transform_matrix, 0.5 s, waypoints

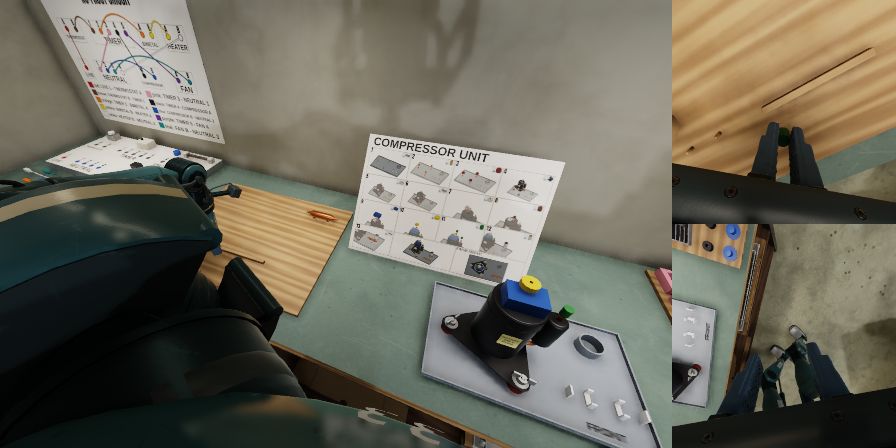R 366 -329 278, -1 0 -100, -57 -82 1, 48. L 185 626 50, 1 0 -100, -27 -96 0, 13. Base. Head 48 41. Camera 85 63 554, 50 56 -66, 75 -67 0
right matrix: 0.819 -0.574 -0.008 0.366 -0.574 -0.819 -0.001 -0.329 -0.005 0.006 -1.000 0.278; gripper: 0.048
left matrix: 0.964 -0.267 0.008 0.185 -0.267 -0.964 0.000 0.626 0.008 -0.003 -1.000 0.050; gripper: 0.013
base: 0.000 0.000 0.000
head: 0.843 0.721

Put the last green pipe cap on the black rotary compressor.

right matrix: 0.819 -0.574 -0.008 0.366 -0.574 -0.819 -0.001 -0.329 -0.006 0.005 -1.000 0.278
left matrix: 0.997 -0.073 0.008 0.273 -0.073 -0.997 0.003 0.481 0.007 -0.004 -1.000 0.123; gripper: 0.000
